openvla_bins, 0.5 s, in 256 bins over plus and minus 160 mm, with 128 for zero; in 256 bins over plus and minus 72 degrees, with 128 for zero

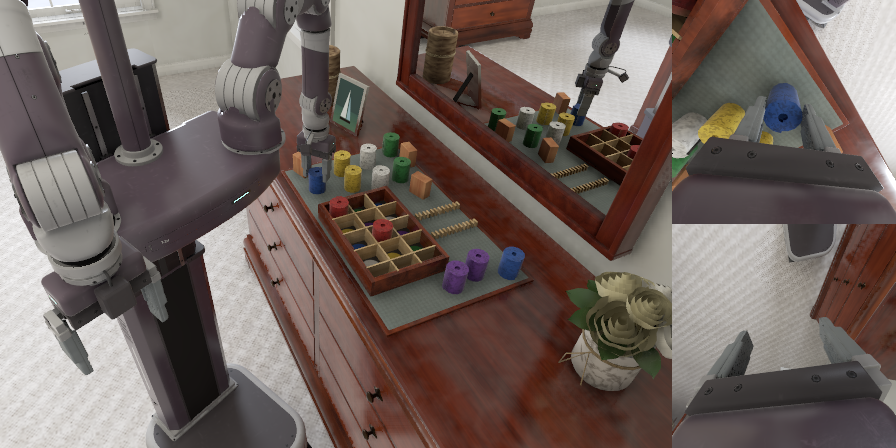R -267 137 623, -2 76 65, 65 -49 58, 94. L -54 -141 1404, -1 75 66, -90 -29 32, 50. Base. Camera 877, 2 -76 -65

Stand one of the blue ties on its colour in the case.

128 128 128 128 128 128 255 128 120 121 128 128 128 114 128 128 128
